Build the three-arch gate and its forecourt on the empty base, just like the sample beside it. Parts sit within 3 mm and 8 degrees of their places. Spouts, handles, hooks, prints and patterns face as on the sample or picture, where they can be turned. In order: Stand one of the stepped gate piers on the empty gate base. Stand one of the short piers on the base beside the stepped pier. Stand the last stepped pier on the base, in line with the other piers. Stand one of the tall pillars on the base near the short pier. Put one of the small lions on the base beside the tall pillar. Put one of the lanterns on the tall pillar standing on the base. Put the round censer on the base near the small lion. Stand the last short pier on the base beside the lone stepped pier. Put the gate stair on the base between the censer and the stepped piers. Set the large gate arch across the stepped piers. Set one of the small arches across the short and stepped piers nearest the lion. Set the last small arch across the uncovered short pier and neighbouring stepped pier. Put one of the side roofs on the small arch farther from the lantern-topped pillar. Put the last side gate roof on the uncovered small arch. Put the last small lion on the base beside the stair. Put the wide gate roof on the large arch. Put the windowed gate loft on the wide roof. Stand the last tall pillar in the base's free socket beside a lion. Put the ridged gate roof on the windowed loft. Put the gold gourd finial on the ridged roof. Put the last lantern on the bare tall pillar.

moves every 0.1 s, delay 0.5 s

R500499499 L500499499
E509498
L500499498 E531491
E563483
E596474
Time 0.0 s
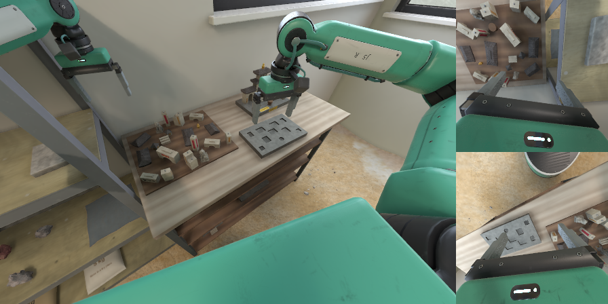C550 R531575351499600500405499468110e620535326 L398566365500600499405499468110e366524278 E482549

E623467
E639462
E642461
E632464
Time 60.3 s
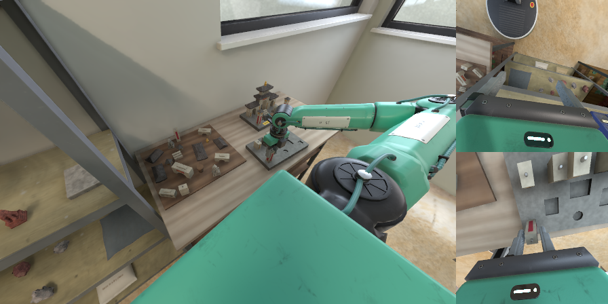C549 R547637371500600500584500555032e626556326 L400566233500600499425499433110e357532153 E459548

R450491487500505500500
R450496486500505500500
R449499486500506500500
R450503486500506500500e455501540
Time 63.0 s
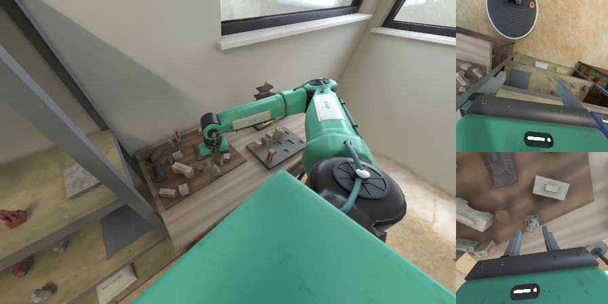C549 R481637354500600500594500533044e572563369 L400566233500600499425499433110e358532153 E459548

R500505499
R500513499500501501500
R500523500
R500530500
R501525499e493507501
R501514499
R500506499
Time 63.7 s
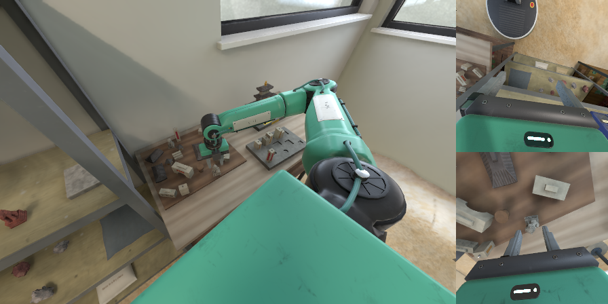C548 R481640353499600500594501533044e572564369 L400566233500600499425499433110e358532153 E459548

R501503499
R501501500
hold
hold
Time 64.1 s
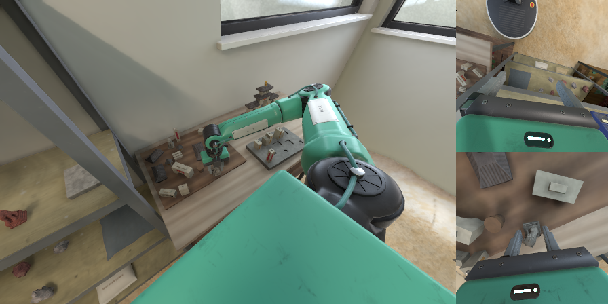C549 R481651353499600500595501533044e570568369 L400567233500600499425499433110e358532153 E459548

R500499499500500500460
R500499499500500500460
R501499499500500500462
hold
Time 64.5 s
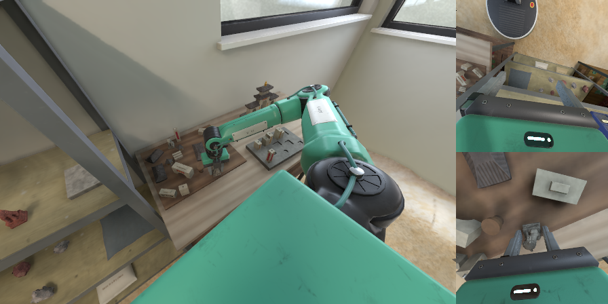C549 R481652354499600500595501533044e570569369 L400567232500600499425499433110e358532153 E459548

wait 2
R501488500
R503477503500499500500
R509473509500493500500
R515473514500487500500
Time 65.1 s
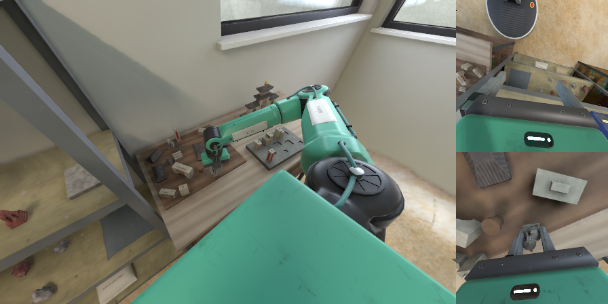C549 R481652353499600500595501533033e570569369 L400567233500600499425499433110e358532153 E459548

R519475517500483500500
R521479519500482500500
R522483520501482500500
R523485519501482500500
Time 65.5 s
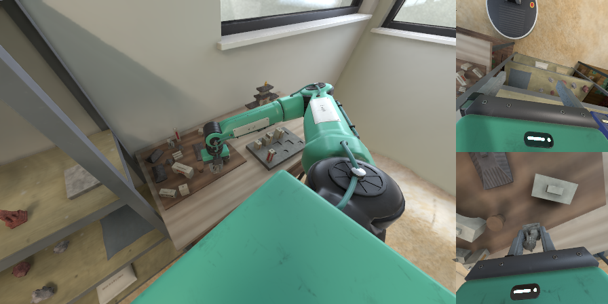C549 R483644356499600500593501537033e573565368 L400567232500600499425499433110e358532153 E459548

R523486517500481499500
R524487516500481499500
R525488516500482500500
R525489515500482500500
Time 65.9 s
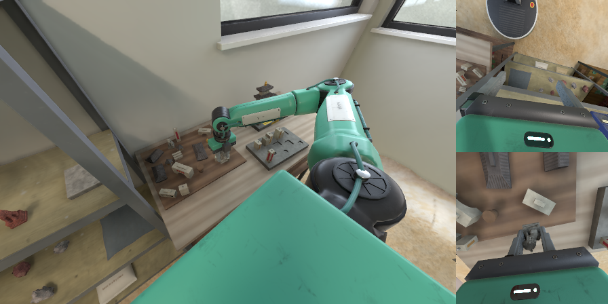C549 R492635364499600500580501560033e584561364 L400567233500600499425499433110e357532153 E459548

R526491514500481500500
R526492512500481500500
R526492511500482500500
R527493511501482500500
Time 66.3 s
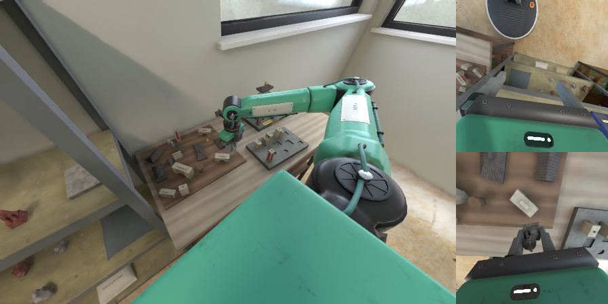C549 R502629372499600500560501580033e594559359 L400567233500600499425499433110e357532153 E459548

R529494510501481500500
R529495508500481500500
R529497507500482499500
R530499506500482499500
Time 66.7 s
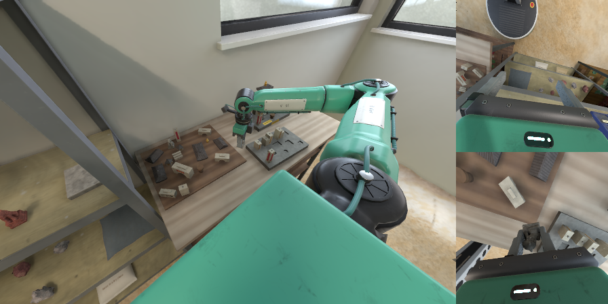C549 R513626378499600499534501594033e603558352 L400567233500600499425499433110e357532153 E459548

R531501504500481500500
R531502503500481500500
R531505502500482500500e516501482
R531508501500482500500e515503481 Le499502501
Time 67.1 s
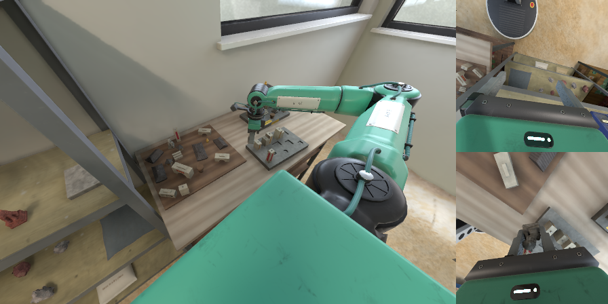C548 R526624383499600500506500600033e611557345 L400567233500600499425499433110e357532153 E459548

R529513500500482500500
R526517500501482500500
R522522499501483500500
R516524498500485500500
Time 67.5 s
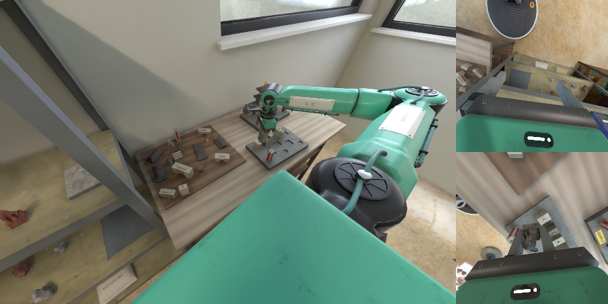C548 R540625385499600500478500598033e619556336 L400566233500600499425499433110e357532153 E459548

R509525498500491500500
R504524499500496500500
R501517500
R500511499
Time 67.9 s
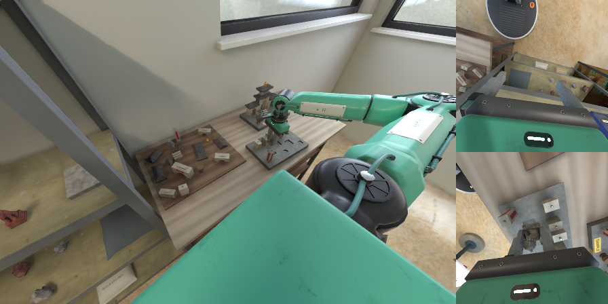C548 R552634385499600500452499588033e624556329 L400566233500600499425499433110e357532154 E459548

hold
hold
hold
R500499499
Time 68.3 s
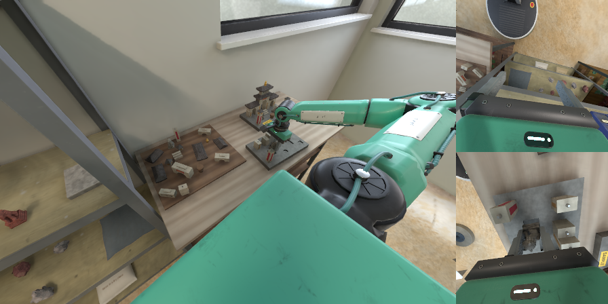C549 R554644385499600500444500583033e623556331 L400566233500600499425499433110e357532154 E459548

hold
R499499499
hold
hold
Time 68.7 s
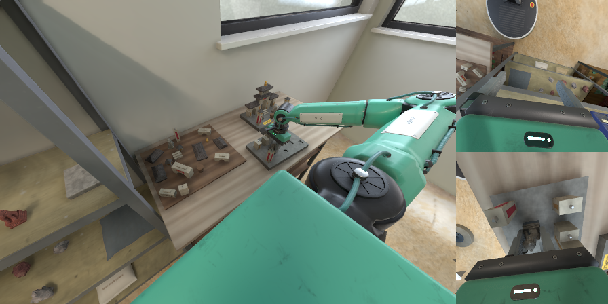C548 R554645385499600500445500583033e623556331 L400566233500600499425499433110e357532154 E459548

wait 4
R500500499503500499500
R501502500509500498500
R501503500510500498500
R500503498
R500502497
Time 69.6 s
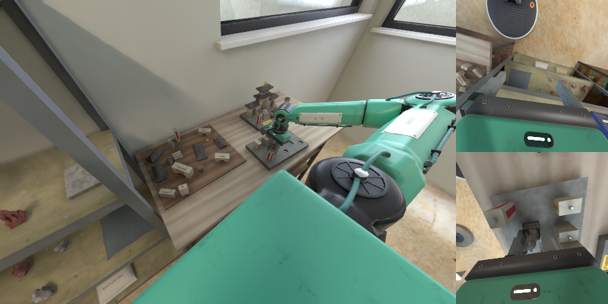C548 R554645385499600500445500583033e623556331 L400566233500600499425499433110e357532154 E459548

R499501497
R500501497499500500500
R500502498496500501500
R500502499493500502500
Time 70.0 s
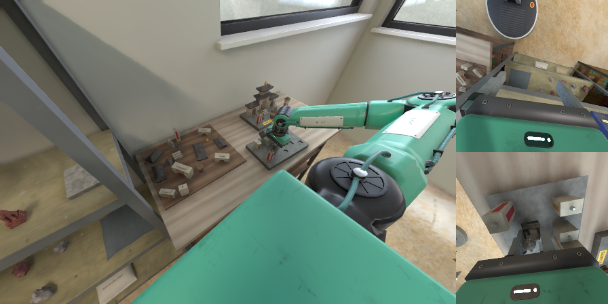C548 R554647386502599510445492583033e623555330 L400566233500600499425499433110e357532154 E459548

R500502499493500501500
R500501500495500501500
R500501500
R500501499
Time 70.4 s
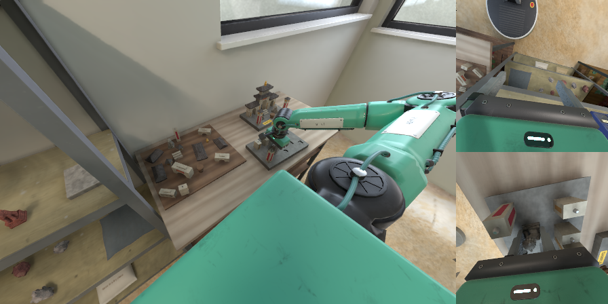C548 R554648385501600509445493583033e623555331 L400566233500600499425499433110e357532154 E459548

R501501499
R501501499
hold
hold
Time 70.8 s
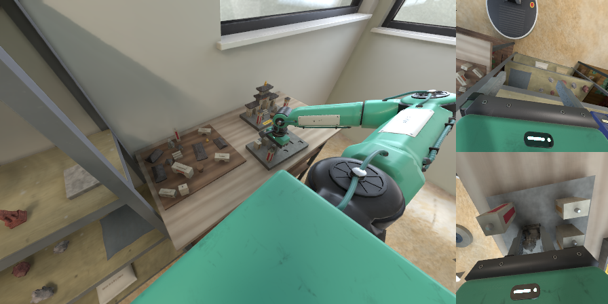C549 R554649385499600500445500583033e622556333 L400566233500600499425499433110e357532154 E459548

hold
R500499499
hold
hold
hold
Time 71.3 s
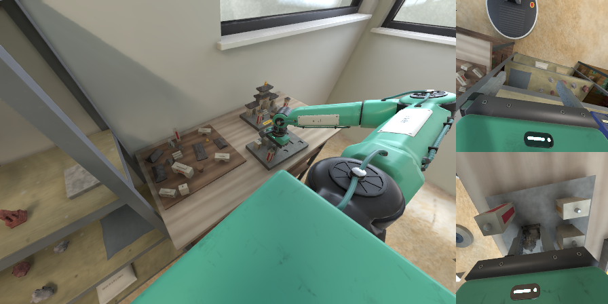C548 R554650385499600500445500583033e621556333 L400566233500600499425499433110e357532154 E459548

R501499499500500500510
R501499499500500500506
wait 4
R500489499
R500478499
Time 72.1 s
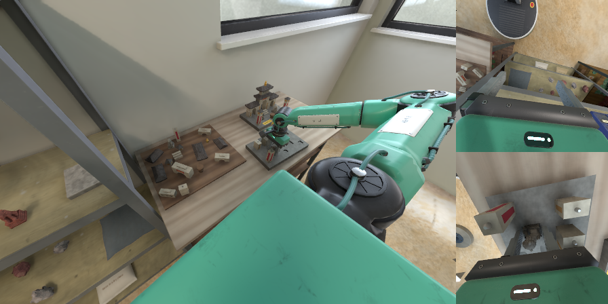C548 R554650385499600500445500583039e622556333 L400566233500600499425499433110e357532154 E459548

R499468498
R496461498
R484462497500502500500
R469468495500504500500
R458476495500505499500
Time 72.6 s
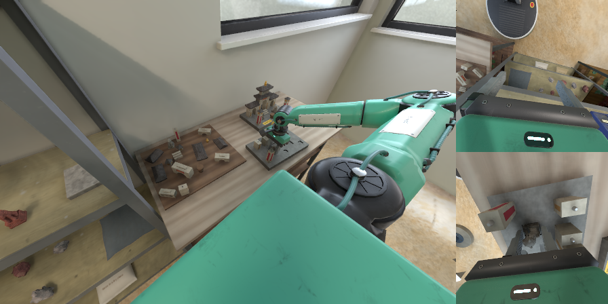C549 R554645385499600500445500583039e623555331 L400566233500600499425499433110e357532154 E459548

R452483494500506499497
R449489493500506500500
R449492492500506501500
R449494492500507501500
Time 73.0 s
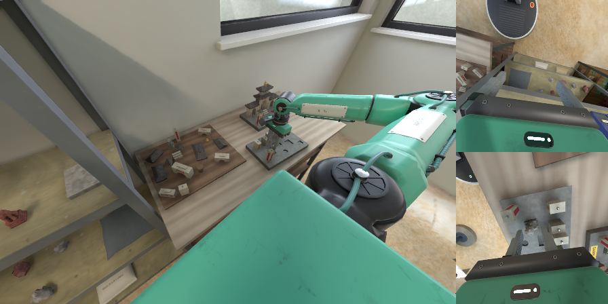C548 R547630384499600500447499585039e622555332 L400566233500600499425499433110e357532154 E459548

R449495492500507500500e462502534
R448497493500507500500e459500533
R448498493501507500500
R449500493500508500500
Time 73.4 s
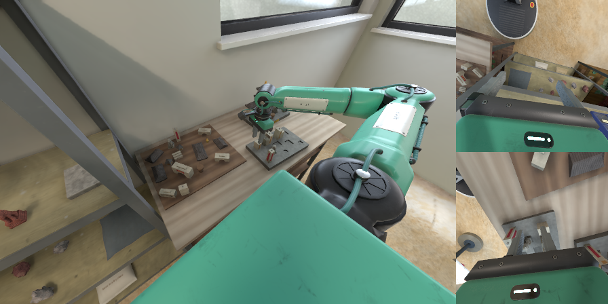C549 R525624381500600500455500589036e611557345 L400566233500600499425499433110e357532154 E459548

R449501493500508501500
R449502492500507501500
R449503492500507501500
R449503493501507500500e447501517
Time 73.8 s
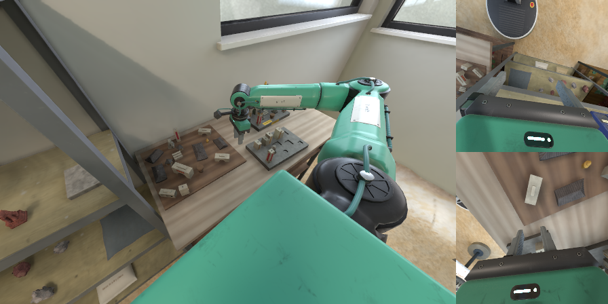C549 R501623378500600500466500594036e593558359 L400566233500600499425499433110e357532153 E459548

R449504493501507500500
R449505493500507501500
R449506493500507501500
R450508493500507500500
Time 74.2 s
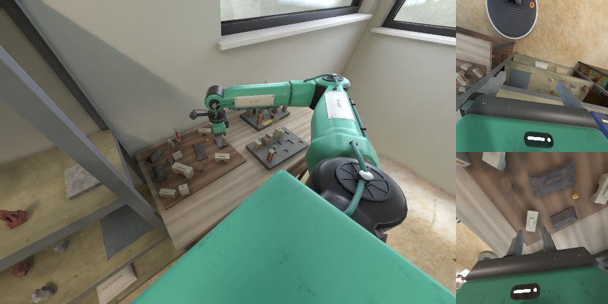C549 R478624375500600499477501597036e572560369 L400566232500600499425499433110e357532153 E459548

R450510493500507500500
R451512494501506501500
R453513494501506501500
R457516494500505501500
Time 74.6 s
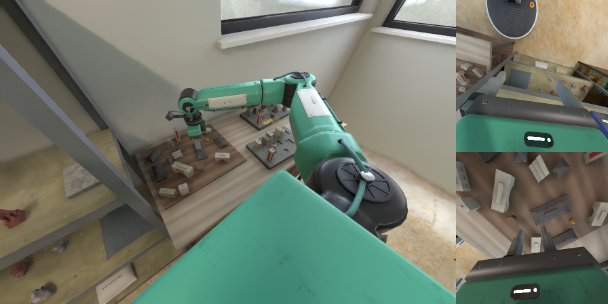C549 R455626372500600500488500599036e549560374 L400565232500600499425499433110e358532153 E459548

R464518495500504501500
R476520497
R487520499501501500500
R496515500
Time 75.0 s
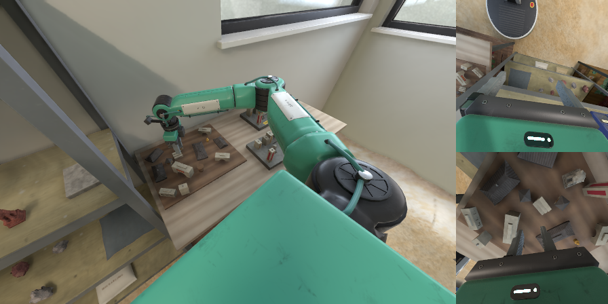C549 R433632369500600500498500600036e526564373 L401565232500600499425499433110e358532153 E459548

R500510500
R502505500
hold
hold
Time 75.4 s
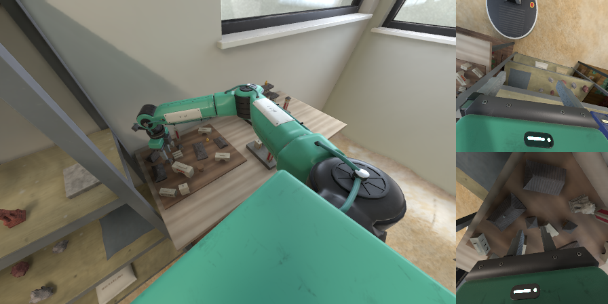C549 R421641367500600500502500600036e514570369 L401565232500600499425500433110e358532153 E459548

hold
hold
R502499500
hold
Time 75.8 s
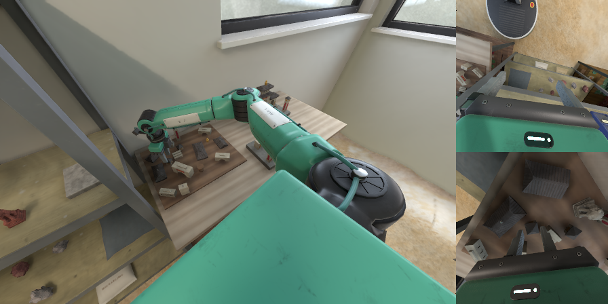C549 R421644367500600500502500600036e513571369 L401565232500600499425500433110e358532153 E459548

R502499500
hold
hold
hold
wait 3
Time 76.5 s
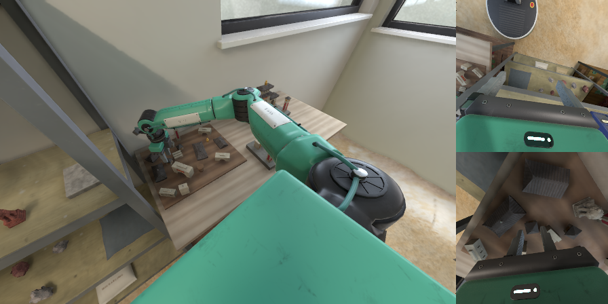C549 R421643368500600500502500600036e514571369 L401565232500600499425500433110e358532153 E459548

R502504499500500501500
R502510499
R502511499
R501508500
R501508500
R501509499
R501507499
R501504500
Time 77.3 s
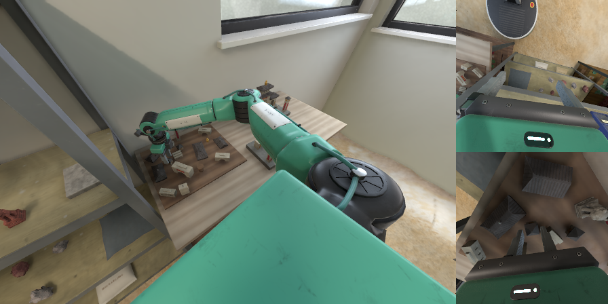C549 R421647367499600500502500600036e514573369 L401565232500600499425500433110e358532153 E459548

hold
hold
R501499500500500500464
hold
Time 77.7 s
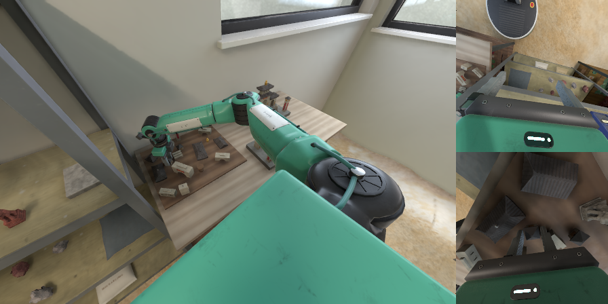C549 R421651367499600500502500600036e513575368 L401565232500600499425500433110e358532153 E459548

hold
hold
hold
hold
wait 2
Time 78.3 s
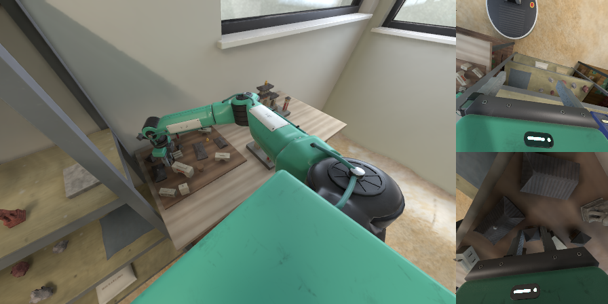C549 R421651367499600500502500600036e513575368 L401565232500600499425500433110e358532153 E459548

R502488499
R504476499
R511466500500498500500
R522461500500496500500
R532461500500495500500
R540467500499494500500
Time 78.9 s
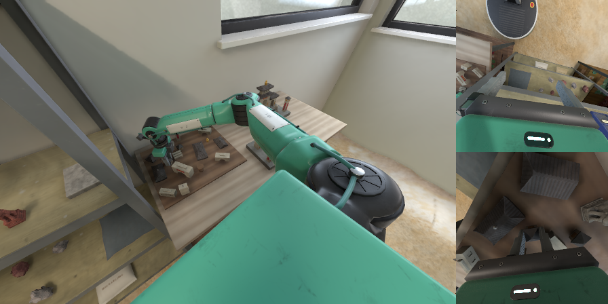C549 R421651367500600500502500600029e514574369 L401565232500600499425500433110e358532153 E459548

R545472501499494500500
R548476501500493500500
R550480500500493499500
R550482500500493499500
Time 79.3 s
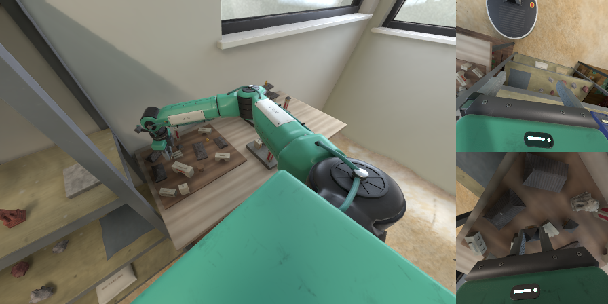C549 R428636367499600500498500600029e524566372 L401565232500600499425500433110e358532153 E459548

R550484500500493499500
R552486500499493499500e548491493
R552488500499492500500e549491490
R552489500500492500500
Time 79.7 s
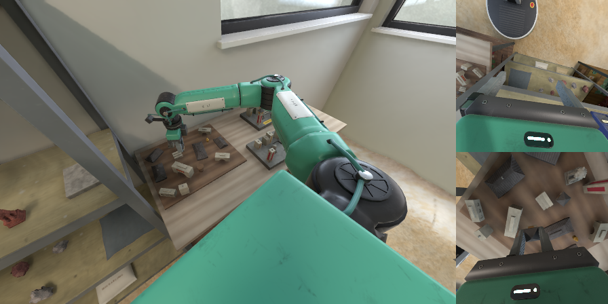C549 R447624368499600500488499599029e544561374 L401565232500600499425500433110e358532153 E459548

R552491500500493499500
R552491500500493499500
R552493500500493500500
R552494500500493500500
